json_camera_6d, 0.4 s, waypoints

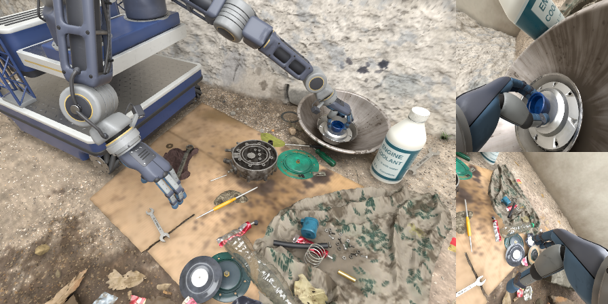R -140 76 553, 2 73 68, 87 32 -37, 81, tips 12 -11 103, 18 89 104, 4 90 105, -11 90 102. L 412 -100 968, 13 68 72, -97 -7 24, 38, tips 13 -12 105, 20 -63 106, 5 -63 105, -8 -36 47. Camera 657, -2 -74 -68
{"right": {"position": [-0.140, 0.076, 0.553], "rotation": [0.487, -0.602, 0.633, 0.873, 0.319, -0.368], "gripper": 0.081, "thumb": [0.012, -0.011, 0.103], "index": [0.018, 0.089, 0.104], "middle": [0.004, 0.090, 0.105], "ring": [-0.011, 0.090, 0.102]}, "left": {"position": [0.412, -0.100, 0.968], "rotation": [-0.211, 0.730, -0.650, -0.969, -0.070, 0.237], "gripper": 0.038, "thumb": [0.013, -0.012, 0.105], "index": [0.020, -0.063, 0.106], "middle": [0.005, -0.063, 0.105], "ring": [-0.008, -0.036, 0.047]}}

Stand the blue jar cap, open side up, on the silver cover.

{"right": {"position": [-0.141, 0.076, 0.553], "rotation": [0.487, -0.601, 0.633, 0.873, 0.319, -0.368], "gripper": 0.081, "thumb": [0.013, -0.011, 0.103], "index": [0.018, 0.089, 0.104], "middle": [0.004, 0.090, 0.105], "ring": [-0.011, 0.090, 0.102]}, "left": {"position": [0.411, -0.099, 0.969], "rotation": [-0.211, 0.730, -0.650, -0.969, -0.069, 0.237], "gripper": 0.046, "thumb": [0.013, -0.008, 0.104], "index": [0.020, -0.068, 0.105], "middle": [0.005, -0.067, 0.105], "ring": [-0.008, -0.036, 0.047]}}
